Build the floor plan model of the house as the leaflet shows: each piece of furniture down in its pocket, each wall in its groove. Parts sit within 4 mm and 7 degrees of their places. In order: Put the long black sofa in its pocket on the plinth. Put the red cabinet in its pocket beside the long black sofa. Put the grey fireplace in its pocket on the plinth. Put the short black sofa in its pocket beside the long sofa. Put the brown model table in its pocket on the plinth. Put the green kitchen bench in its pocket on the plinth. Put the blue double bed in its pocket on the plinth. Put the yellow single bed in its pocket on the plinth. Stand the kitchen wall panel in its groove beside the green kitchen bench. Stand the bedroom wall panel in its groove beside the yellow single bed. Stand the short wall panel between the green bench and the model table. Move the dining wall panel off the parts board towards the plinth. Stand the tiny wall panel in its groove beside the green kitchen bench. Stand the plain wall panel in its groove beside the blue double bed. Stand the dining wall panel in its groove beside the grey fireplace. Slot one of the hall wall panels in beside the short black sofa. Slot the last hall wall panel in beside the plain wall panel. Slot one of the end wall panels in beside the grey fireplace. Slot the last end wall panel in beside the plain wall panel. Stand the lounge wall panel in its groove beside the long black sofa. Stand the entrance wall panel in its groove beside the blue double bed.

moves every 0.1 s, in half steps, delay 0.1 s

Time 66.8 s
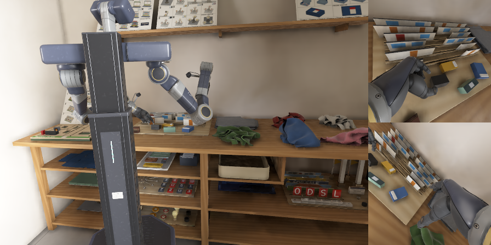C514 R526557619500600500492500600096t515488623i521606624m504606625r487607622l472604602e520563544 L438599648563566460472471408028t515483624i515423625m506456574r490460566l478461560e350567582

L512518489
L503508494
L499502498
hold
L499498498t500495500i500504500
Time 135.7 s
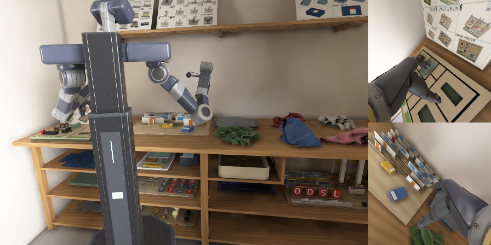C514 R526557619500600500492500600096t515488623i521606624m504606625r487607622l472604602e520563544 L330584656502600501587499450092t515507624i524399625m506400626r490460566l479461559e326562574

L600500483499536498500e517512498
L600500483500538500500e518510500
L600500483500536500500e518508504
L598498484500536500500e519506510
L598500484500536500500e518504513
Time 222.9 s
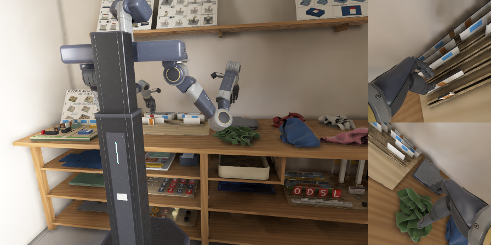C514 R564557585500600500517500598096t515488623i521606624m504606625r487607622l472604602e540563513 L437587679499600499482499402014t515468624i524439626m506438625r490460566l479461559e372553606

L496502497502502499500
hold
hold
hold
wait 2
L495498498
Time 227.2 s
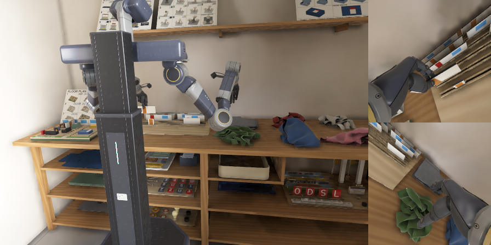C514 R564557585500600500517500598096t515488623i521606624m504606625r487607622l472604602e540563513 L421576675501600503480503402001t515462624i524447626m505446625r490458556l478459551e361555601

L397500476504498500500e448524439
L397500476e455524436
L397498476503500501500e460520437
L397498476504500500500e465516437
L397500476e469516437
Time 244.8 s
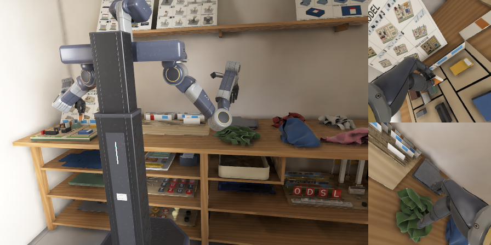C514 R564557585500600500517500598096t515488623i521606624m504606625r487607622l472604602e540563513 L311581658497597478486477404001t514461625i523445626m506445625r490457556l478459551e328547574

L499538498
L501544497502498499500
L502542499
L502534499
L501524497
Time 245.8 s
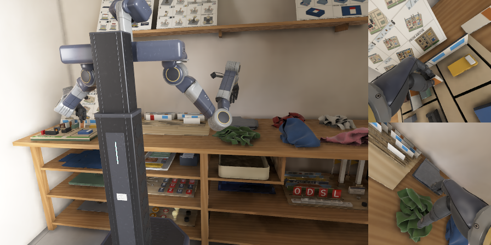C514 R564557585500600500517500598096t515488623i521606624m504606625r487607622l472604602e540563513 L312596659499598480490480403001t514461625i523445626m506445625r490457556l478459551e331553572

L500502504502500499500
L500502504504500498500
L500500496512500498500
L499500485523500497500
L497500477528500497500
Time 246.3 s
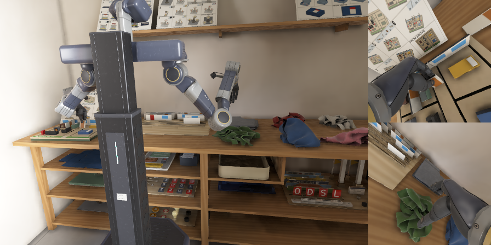C514 R564557585500600500517500598096t515488623i521606624m504606625r487607622l472604602e540563513 L312596659501599487490487401001t514460625i523445626m506444625r490457556l478459551e332556568

L497502477525500496500
L498504483516500496500
L499504489508500498500
hold
hold
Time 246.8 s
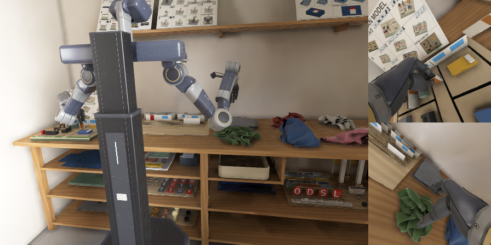C514 R564557585500600500517500598096t515488623i521606624m504606625r487607622l472604602e540563513 L311597656503600503490503401001t514460625i523445626m506444625r490457556l478459551e336562561

hold
hold
hold
L498502496
hold
hold
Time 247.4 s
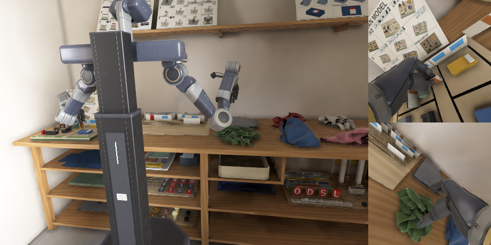C514 R564557585500600500517500598096t515488623i521606624m504606625r487607622l472604602e540563513 L311597656503600503490503401001t514460625i523445626m506444625r490457556l478459551e336563561

hold
Lt502490497i499506498m500505498
Lt499500500i500501500m500501500
Lt500501500i500498500m500498500
Lt500502500i500497500m500497500
Lt500503500i500496500m500496500
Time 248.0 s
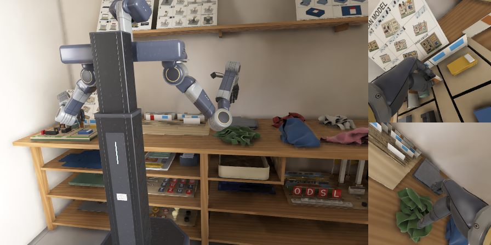C514 R564557585500600500517500598096t515488623i521606624m504606625r487607622l472604602e540563513 L311597656503600503490503401004t514463625i523444626m506443625r490457556l478459551e336563561

Lt500506500i500495500m500495500r500501502l500501501
Lt501504499m500497500r500504503l500502505
Li500498499m500499500r500501505
Lr500501504
Lr500499505l501500502
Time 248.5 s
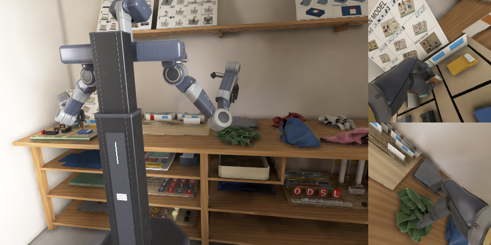C514 R564557585500600500517500598096t515488623i521606624m504606625r487607622l472604602e540563513 L311597656503600502490503401013t515467624i523439626m506439625r490460559l478461555e336563561

L502492499l501500502
L502478499r500500503
L509460500r500500502l500500502e488488499
L522440502500498500500l500500502e487486500
L547442507499496503500r500501501e496494505
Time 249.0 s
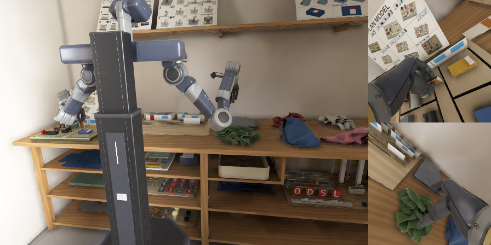C514 R564557585500600500517500598096t515488623i521606624m504606625r487607622l472604602e540563513 L312593656503600503490503401013t515467624i523439625m506439625r490459564l479461558e335561561

L577462513r500501501e508508507
L596482515500498500500e518516509
L601492516500496500500
L601498516
L599500516498496501500
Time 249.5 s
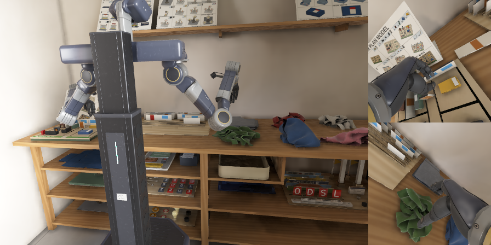C514 R564557585500600500517500598096t515488623i521606624m504606625r487607622l472604602e540563513 L336583660502600502493503400013t515467624i523439625m506439625r490460566l478461559e339565563

L600500517
L600500517500496500500e519506526
L600498517500496500500e516502530
L600498517500496500500e520500537
L600500517e523500540
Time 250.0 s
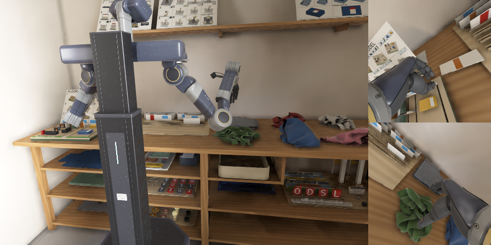C514 R564557585500600500517500598096t515488623i521606624m504606625r487607622l472604602e540563513 L361584665501600502497502400013t515467624i523439625m506439625r490460566l478461559e344566569

L599500516500496500500e525496543
L599498516500496500500
L600498517500496500500
L600500517
L599500516500496500500
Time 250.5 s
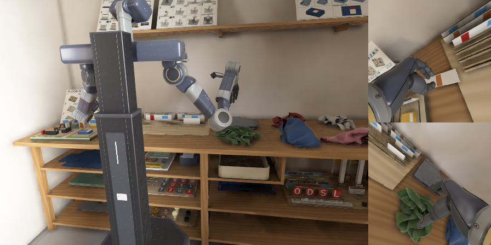C514 R564557585500600500517500598096t515488623i521606624m504606625r487607622l472604602e540563513 L392584670501600501501501400013t515467624i523439625m506439625r490460566l478461559e354565585

L599500516e540478558
L600498517500498500500e543474559
L594502516500498500500e550476552
L589506514500496500500e553480544
L569510511
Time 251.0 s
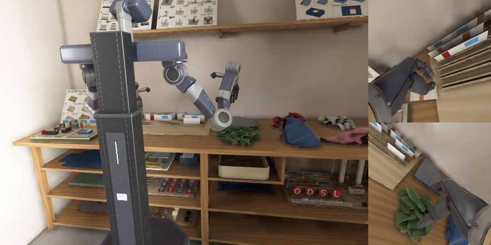C514 R564557585500600500517500598096t515488623i521606624m504606625r487607622l472604602e540563513 L417584675500600500503500400013t515467624i523439625m506439625r490460566l478461559e364560597

L541514505500498500500
L517512502
L504506500
hold
hold
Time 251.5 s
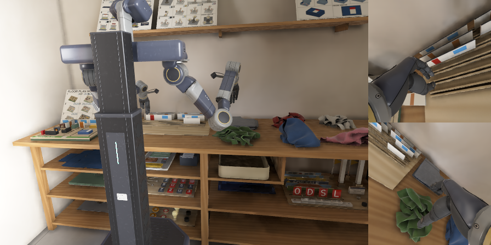C514 R564557585500600500517500598096t515488623i521606624m504606625r487607622l472604602e540563513 L428587676499600500505500400013t515467624i523439625m506439625r490460566l478461559e371558602

hold
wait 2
L495498498
hold
L497498499
hold
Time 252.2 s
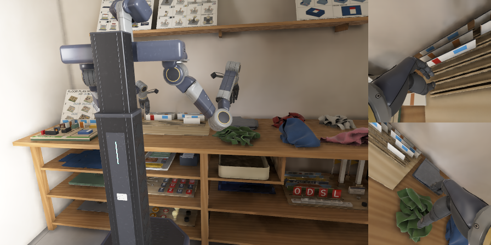C514 R564557585500600500517500598096t515488623i521606624m504606625r487607622l472604602e540563513 L428587677499600500505500400013t515467624i523439625m506439625r490460566l478461559e371558601

hold
B500499499
B501492493
B501480483
L505498497 B502467471
B502456462
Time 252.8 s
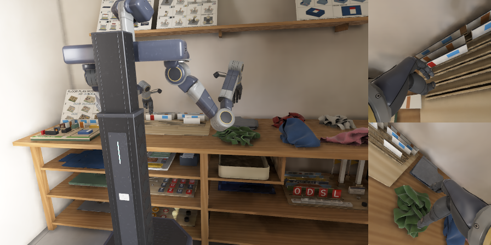C514 R570556580501600500521500598096t515488623i521606624m504606625r487607622l472604602e544563510 L438587676500600500502500400013t515467624i523439625m506439625r490460566l478461559e377558603

B502448456
B502446454
B502448455
B502454460
B502464469
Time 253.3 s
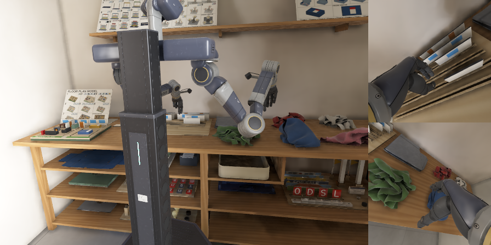C514 R612558547499600500539500592096t515488623i521606624m504606625r487607622l472604602e572563483 L499587667499600500483500401013t515467624i523439625m506439625r490460566l478461559e426558606

B501477479
B501490491
hold
hold
hold
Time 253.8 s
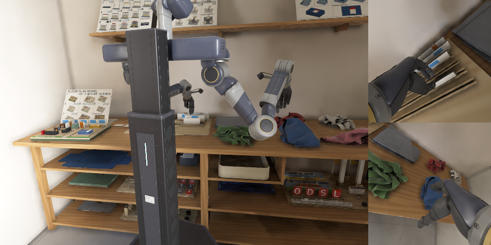C514 R618557540500600500542500591096t515488623i521606624m504606625r487607622l472604602e577563477 L510587664499600500480500402013t515467624i523439625m506439625r490460566l478461559e436558606

hold
hold
hold
hold
hold
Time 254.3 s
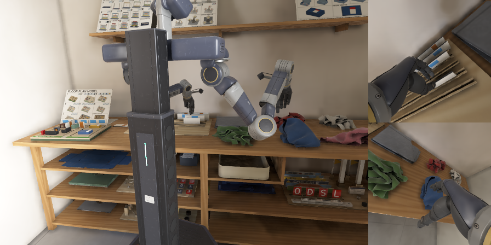C514 R619557540500600500542500591096t515488623i521606624m504606625r487607622l472604602e577563477 L510587664499600500480500402013t515467624i523439625m506439625r490460566l478461559e436558606

L500520500
L503542501
L502544499499500498500
L498536501
L496528500
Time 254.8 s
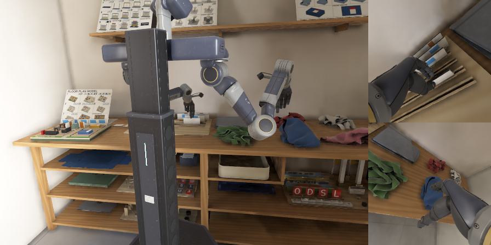C514 R618557540500600500542500591096t515488623i521606624m504606625r487607622l472604602e577563477 L511595664500600499480499402013t515467624i523439625m506439625r490460566l478461559e436560604

L497518499
L497508499
hold
hold
Lt500496500i500504500m501505500
hold
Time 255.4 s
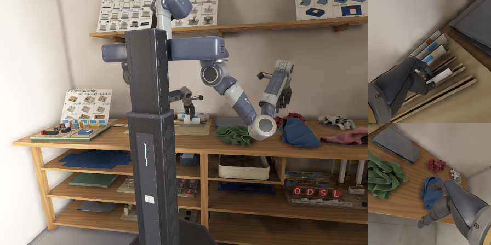C514 R618557540500600500542500591096t515488623i521606624m504606625r487607622l472604602e577563477 L511599664500600500480500402013t515467624i523439625m506439625r490460566l479461559e436562602

Li500504500m500505500
Lt500497500i500505500m500505500
Lt500497500m500505500
Lt500501500i500505500m500501499
Lt500499500i500501500m500502499
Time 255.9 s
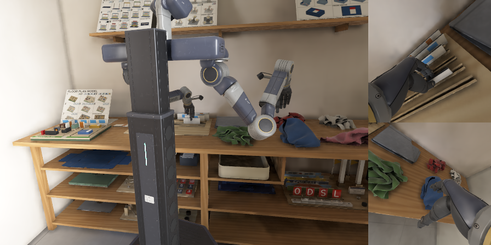C514 R618557540500600500542500591096t515488623i521606624m504606625r487607622l472604602e577563477 L511599664500600500480500402003t515464625i524445626m507446626r490460566l478461559e436562602

Lt501491497i499503498m499505497r500500499
Lt502483494i499505497m499508496r500500497l501500497
Lt502479492i498508496m499509495
Lt502481493r500500497
Li498508497r500500497l501500498
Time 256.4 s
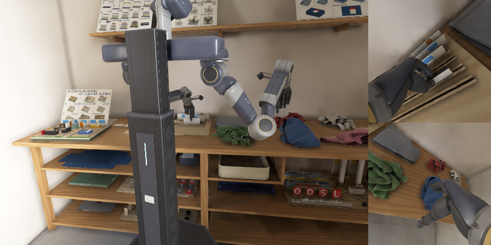C514 R618557540500600500542500591096t515488623i521606624m504606625r487607622l472604602e577563477 L511599664500600500480500402001t515462624i523446625m506447625r490460563l479461557e436562602

Ll500500498
Lr500500497l500500498
Lm499510495r500500497l500500498
L499490498
L499474498r500499498l500499498
L497450499
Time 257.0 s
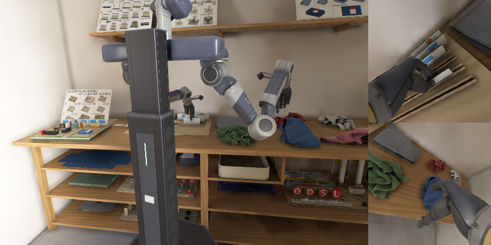C514 R618557540500600500542500591096t515488623i521606624m504606625r487607622l472604602e577563477 L511598664500600500480500402001t515462624i523446625m506447625r491460559l479461553e436562602

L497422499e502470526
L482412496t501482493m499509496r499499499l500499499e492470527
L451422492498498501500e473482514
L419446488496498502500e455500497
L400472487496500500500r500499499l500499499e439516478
